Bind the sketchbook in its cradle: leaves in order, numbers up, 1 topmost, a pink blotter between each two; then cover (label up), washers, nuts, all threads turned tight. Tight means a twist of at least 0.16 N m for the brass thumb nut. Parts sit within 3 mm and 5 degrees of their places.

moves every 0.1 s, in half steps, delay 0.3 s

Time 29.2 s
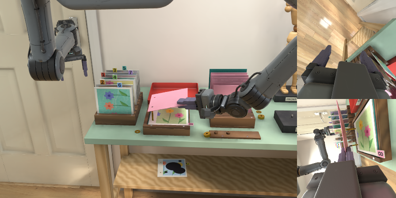C525 R520622498417519552521598498005e609538439 L409617561500600500592500539094e415572472

R498518500
R500524500
R502528500
R500528500
R500530500
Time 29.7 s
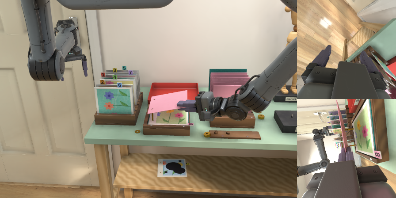C525 R520625498417519552521598498005e607540439 L409617561500600500592500539094e415572472

R500530500
R500526500
R500516500
hold
hold
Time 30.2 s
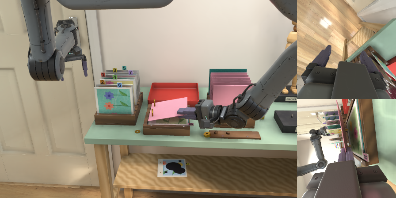C525 R520633498416519552521598498005e603545440 L409617561500600500592500539094e415572472

R500500500
R500500500500500500511
hold
hold
hold
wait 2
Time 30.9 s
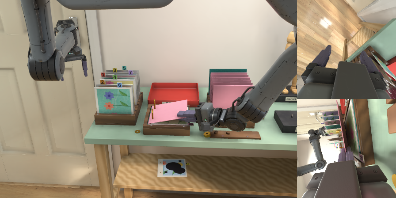C525 R520635498417519552521598498005e601547440 L409617561500600500592500539094e415572472

hold
R507500495
R519500488
R535500477
R547498472e517480494
R541486477505494495500
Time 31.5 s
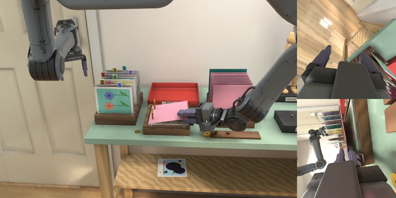C525 R521635497417519552521598498016e602546440 L409617562500600500592500539094e415572472

R529472488511486489500
R505450509516476480500
R483432526523468473500
R470422536526462469500
R465422539526460467500
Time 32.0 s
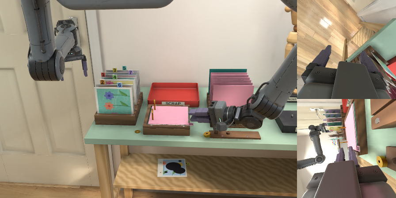C525 R531631492414522547527596504016e608539440 L409617561500600500592500539094e415572472

R457434544528460466500
R450450551528460466500
R443466560528460466500
R438478568528460464500
R436482570528460464500
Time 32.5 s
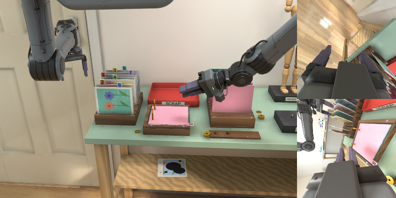C525 R521611503412541523547579540016e619523452 L409617561500600500592500539094e415572472

R436484570528460464500
R436488570530460464500e451526611
R438490572530460464500
R439492574528462462500
R439494574528462462500
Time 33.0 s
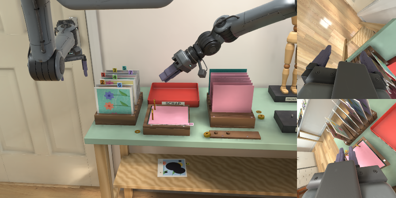C525 R504606521424565506545546576016e613529472 L409617561500600500592500539094e415572472

R438496572526462465500
R442498568524466469500
R448510555521474475500
R458526537514482482500
R466540518507490491500
